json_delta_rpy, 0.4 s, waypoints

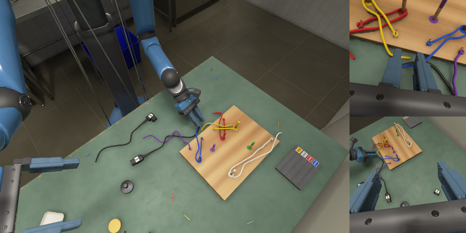R 691 -103 415, 8 81 -58, 100 -10 0, 94. L 484 282 52, 68 30 -67, 40 -91 0, 23. Base. Camera 811 56 762, -48 17 -86, 38 92 -3

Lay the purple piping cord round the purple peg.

{"right": {"position": {"x": -0.6, "y": -0.3, "z": 0.3}}, "left": {"position": {"x": -23.2, "y": -53.9, "z": 29.2}, "rotation": {"roll": 0.4, "pitch": -0.3, "yaw": 15.8}, "grip": 0.40}}
